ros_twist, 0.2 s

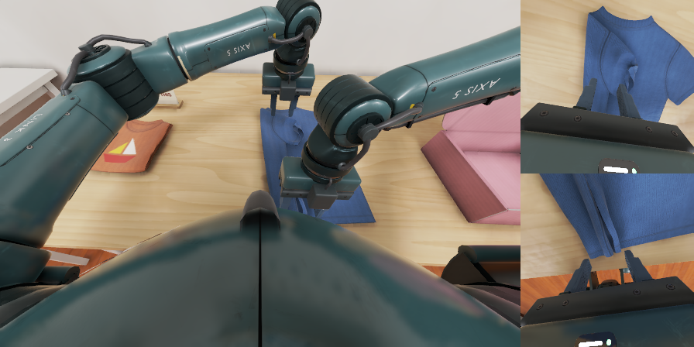R 240 -81 841, -13 8 -99, -1 -100 -8, 61. L 517 -60 874, 21 0 -98, -4 -100 -1, 37. Base. Head 0 55. Camera 101 0 1165, 57 0 -82, 0 -100 0

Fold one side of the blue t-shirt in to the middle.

right_twist: {linear: {x: -0.005, y: -0.004, z: -0.027}, angular: {x: -0.24, y: 0.01, z: 0.05}}
right_gripper: {position: 0.066}
left_twist: {linear: {x: -0.035, y: 0.104, z: 0.020}, angular: {x: -0.02, y: 0.09, z: 0.00}}
left_gripper: {position: 0.037}
cmd_vel: {linear: {x: 0.000, y: 0.000}, angular: {z: 0.00}}
head: {pan: 0.00, tilt: 0.00}
